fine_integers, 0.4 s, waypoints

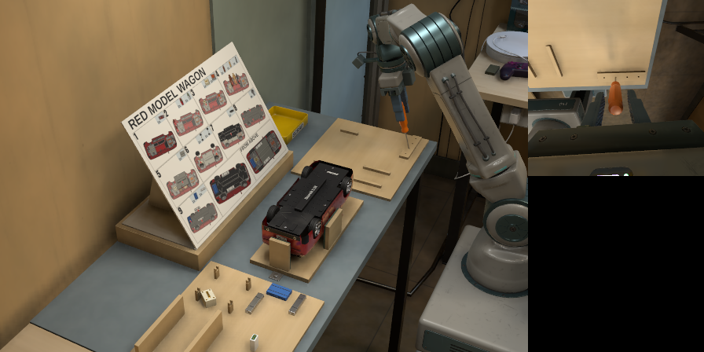R 397 -285 116, -27 -3 -96, 8 -100 1, 34. Camera -48 1219 983, 40 -72 -57, -88 -48 -2
39675,-28538,11557,30901,1221,-4345,3439

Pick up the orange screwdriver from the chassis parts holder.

39751,-28535,11614,30897,1228,-4338,39
